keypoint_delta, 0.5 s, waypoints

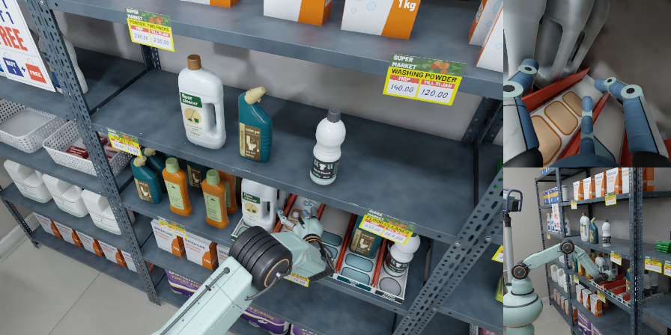R 172 957 799, -6 18 98, 100 1 6, 67, tips 0 -83 144, 19 11 147, -18 10 146. Base. Camera 1071, 0 69 72, 100 0 0

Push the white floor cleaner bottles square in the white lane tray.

R504500498505500502496500500t500503503i500500500m500500500 B500500500
